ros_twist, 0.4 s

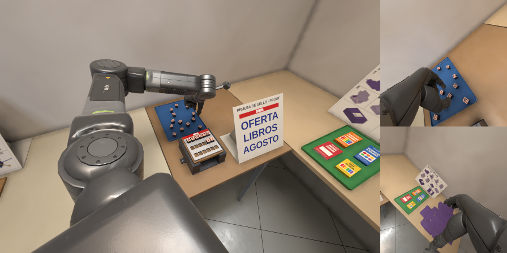R 539 -215 647, 0 0 -100, 100 0 0, 96, tips 15 -12 123, 21 106 124, 4 106 125, -13 107 122, -28 104 102. L 417 502 128, 0 0 -100, -27 -96 0, 14, tips 15 -27 124, 15 -67 125, 7 -44 73, -10 -39 65, -21 -39 59. Base. Head 52 47. Camera 41 65 624, 42 54 -73, 79 -61 0

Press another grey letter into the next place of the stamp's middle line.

right_twist: {linear: {x: 0.000, y: -0.001, z: 0.000}, angular: {x: 0.00, y: 0.00, z: 0.00}}
right_gripper: {position: 0.096}
right_thumb: {thumb_x: 0.000, thumb_y: 0.000, thumb_z: 0.000}
right_index: {index_x: 0.000, index_y: 0.000, index_z: 0.000}
right_middle: {middle_x: 0.000, middle_y: 0.000, middle_z: 0.000}
right_ring: {ring_x: 0.000, ring_y: 0.000, ring_z: 0.000}
right_little: {little_x: 0.000, little_y: 0.000, little_z: 0.000}
left_twist: {linear: {x: 0.107, y: 0.272, z: -0.129}, angular: {x: 0.01, y: 0.02, z: -0.14}}
left_gripper: {position: 0.014}
left_thumb: {thumb_x: 0.000, thumb_y: 0.000, thumb_z: 0.000}
left_index: {index_x: 0.000, index_y: 0.000, index_z: 0.000}
left_middle: {middle_x: 0.000, middle_y: 0.000, middle_z: 0.000}
left_ring: {ring_x: 0.000, ring_y: -0.003, ring_z: 0.001}
left_little: {little_x: 0.000, little_y: 0.000, little_z: 0.000}
cmd_vel: {linear: {x: 0.000, y: 0.000}, angular: {z: 0.000}}
head: {pan: 0.00, tilt: 0.00}
